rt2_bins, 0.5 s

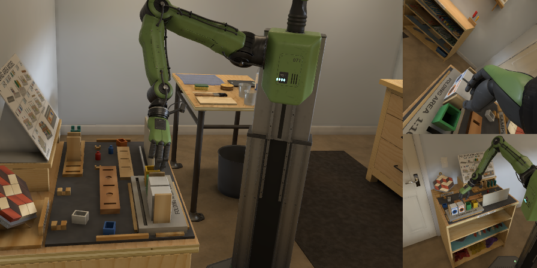R 484 -343 152, 9 -11 -99, 90 43 3, 22, tips 15 28 125, 24 65 126, 7 65 125, -10 40 66. Base. Camera 1655 8 701, -92 -18 -34, -22 97 8

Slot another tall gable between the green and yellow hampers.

0 128 129 129 128 128 128 196 128 128 128 128 128 128 128 128 128 128 128 128 79 124 161
